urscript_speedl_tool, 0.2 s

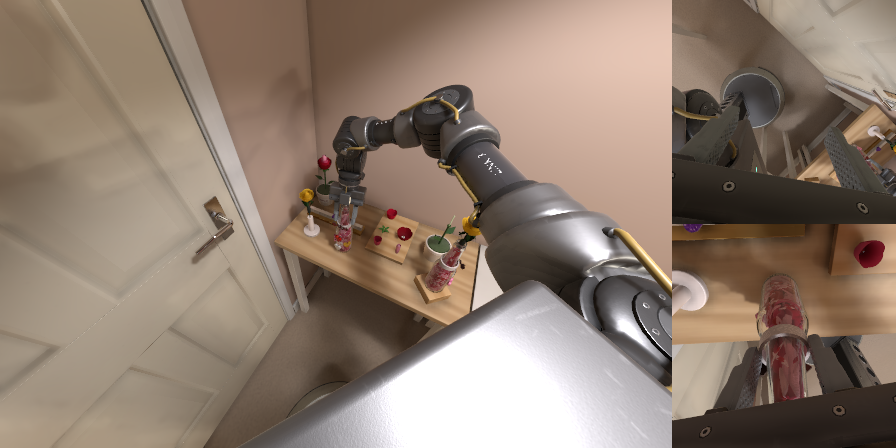R 30 559 528, -8 97 -24, 96 1 -29, 48. L -320 85 -27, -8 99 7, 2 -7 100, 87. Base. Head -25 48. Camera 716, 0 74 67, 100 0 0

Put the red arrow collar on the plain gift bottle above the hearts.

speedl(in_tool([0.000, 0.000, 0.000, 0.00, 0.00, 0.00]), a=5) # right
rq_move(113) # right
speedl(in_tool([0.000, 0.000, 0.000, 0.00, 0.00, 0.00]), a=5) # left
rq_move(54) # left
set_base([0.000, 0.000, 0.00])
set_head([0.00, 0.00])
